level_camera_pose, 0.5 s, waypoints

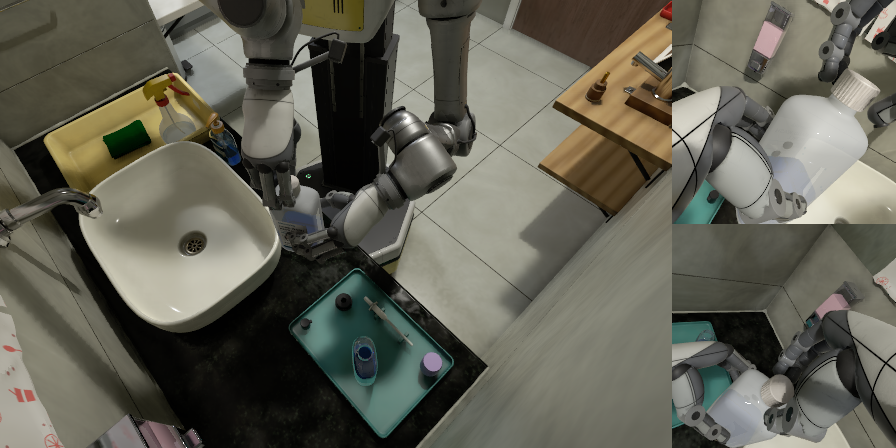R -95 485 368, 0 100 0, -14 0 -99, 35, tips 14 25 134, 25 76 135, 7 76 135, -11 43 71. L -87 591 364, -85 46 24, 27 0 96, 51, tips 13 -15 134, 24 -82 136, 6 -82 136, -12 -83 131. Base. Camera 856, -4 85 52, 100 4 0
R476621342500600500486500401035t500500500i500500500m500500500r500500500 L478648341415546524527500596051t500500500i500500500m500500500r500500500 B500500500

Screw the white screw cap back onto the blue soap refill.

R476621342500600500486500401033t501502500i500498500m500498500r500500499 L478648341415546524527500596036t504461490i499521495m500513497r501504499
